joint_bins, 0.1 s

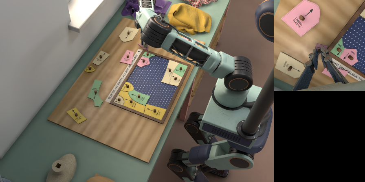R joints -16 66 -69 90 64 71 65, 526 -234 39, 0 0 -100, -76 65 0, 11. Torso joints 268. Base. Camera 62 887 1220, 25 -55 -80, -91 -42 0

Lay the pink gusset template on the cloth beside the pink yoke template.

128 127 127 128 127 129 128 0 128 128 128 128
